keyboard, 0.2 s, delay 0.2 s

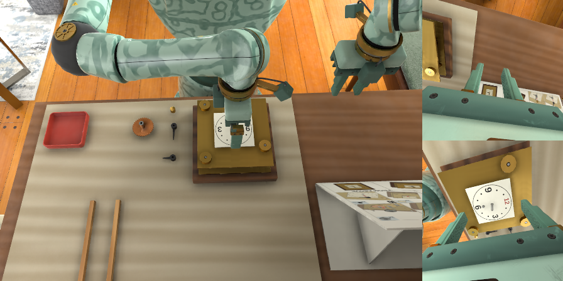R 36 576 329, 0 100 0, 2 0 -100, 104. L 273 531 377, 0 100 0, 100 0 2, 36. Base. Camera 706, -2 90 44, 100 3 0

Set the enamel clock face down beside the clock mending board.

R> f10
